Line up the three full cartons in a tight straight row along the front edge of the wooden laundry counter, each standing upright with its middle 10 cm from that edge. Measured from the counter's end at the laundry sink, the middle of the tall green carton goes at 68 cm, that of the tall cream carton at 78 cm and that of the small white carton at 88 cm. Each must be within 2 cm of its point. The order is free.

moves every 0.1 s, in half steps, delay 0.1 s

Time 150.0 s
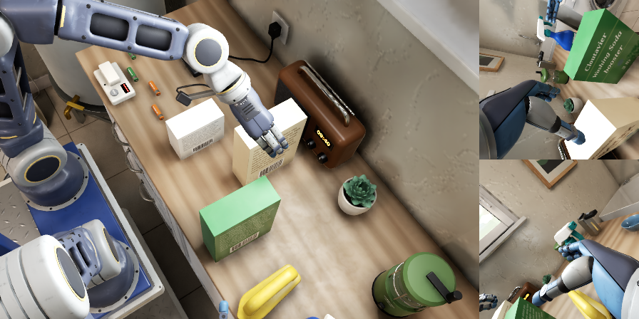C564 R510681267537490592593510464080t513490603i518589604m503590605r489590602e447615266 L516677355533592521447499585081t513508604i518414605m503412606r489412602e411610360

L513526545500498500500
L507518520
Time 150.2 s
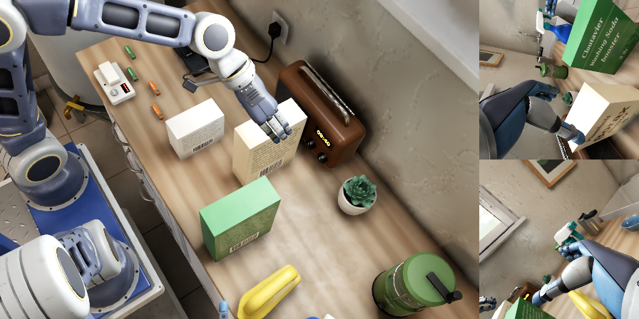C564 R510681267537490592593510464080t513490603i518589604m503590605r489590602e447615266 L518679362533592521446499584081t513508604i518414605m503412606r489412602e414611364

L499506504
hold
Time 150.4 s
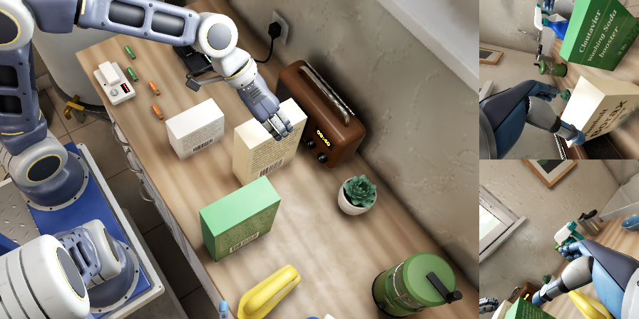C564 R510681268537490592593510464080t513490603i518589604m503590605r489590602e447615266 L519681364533592522446499584081t513508604i518414605m503412606r489412602e416612366

hold
hold
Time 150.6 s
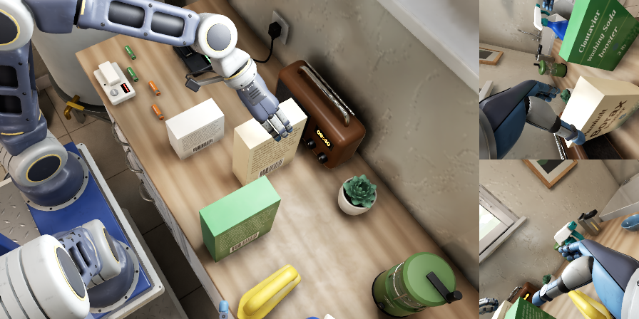C564 R510681268537490592593510464080t513490603i518589604m503590605r489590602e447615266 L519681364533592522446499584081t513508604i518414605m503412606r489412602e415612366

hold
L503512503
L509526506
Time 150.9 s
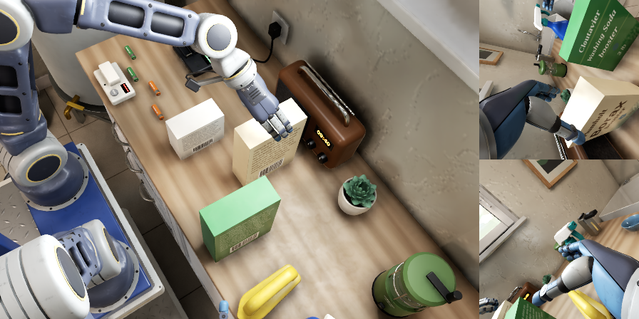C564 R510681268537490592593510464080t513490603i518589604m503590605r489590602e447615266 L519681364533592522446499584081t513508604i518414605m503412606r489412602e415612366

L512540509
L514546510
